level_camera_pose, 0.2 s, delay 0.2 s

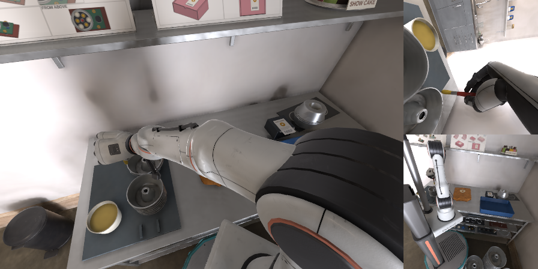R -336 553 382, -32 71 63, -93 -10 -36, 7, tips 20 53 176, 33 81 178, 9 81 179, -14 61 79, -31 60 72. Base. Head 26 50. Camera 1645, 0 77 64, 100 0 0
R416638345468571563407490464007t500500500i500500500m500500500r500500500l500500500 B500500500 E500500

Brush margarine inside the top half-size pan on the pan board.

R422638351480570568403495476000t502527490i497487495m499485493l501499501
